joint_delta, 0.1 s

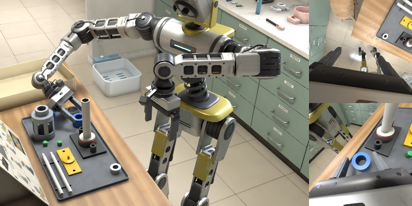R joints 55 68 -82 75 -42 83 -118, 362 -317 895, -26 78 -57, 95 31 0, 69. L joints 124 38 -114 95 -64 86 -141, 456 177 1127, 0 0 -100, -21 -98 0, 110. Torso joints 463. Camera 1332 833 1909, -66 -52 -54, -64 77 4

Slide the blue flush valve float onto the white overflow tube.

R484481498471498495479500
